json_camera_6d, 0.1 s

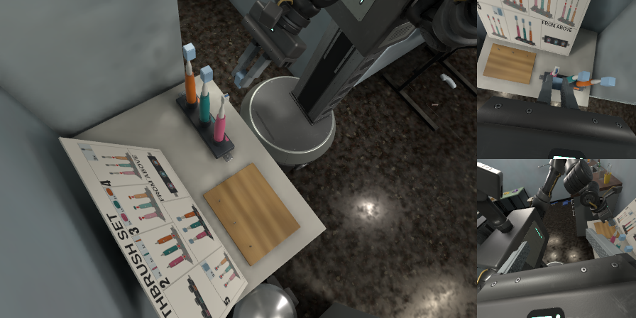R 51 -573 441, 64 75 19, -69 66 -28, 110. L 8 -162 527, -57 57 59, -58 -79 21, 17. Base. Camera 1500, 12 -34 -93
{"right": {"position": [0.051, -0.573, 0.441], "rotation": [0.336, -0.050, -0.940, -0.694, 0.662, -0.283], "gripper": 0.110}, "left": {"position": [0.008, -0.162, 0.527], "rotation": [-0.589, 0.223, -0.777, -0.578, -0.789, 0.211], "gripper": 0.017}, "base": [0.000, 0.000, 0.000]}

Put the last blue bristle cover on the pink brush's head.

{"right": {"position": [0.050, -0.572, 0.442], "rotation": [0.336, -0.050, -0.941, -0.694, 0.662, -0.283], "gripper": 0.110}, "left": {"position": [0.004, -0.160, 0.526], "rotation": [-0.589, 0.223, -0.777, -0.577, -0.788, 0.212], "gripper": 0.000}, "base": [0.000, 0.000, 0.000]}
